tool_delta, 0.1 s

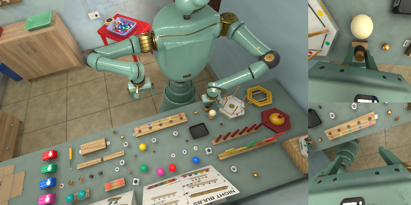R -146 733 479, 0 100 1, -98 0 -20, 110. L 264 997 536, 0 100 0, -99 0 -12, 32. Base. Camera 1042, -10 86 50, 99 11 0

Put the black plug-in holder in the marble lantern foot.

R500500500 L499500465500500500468 B500500500
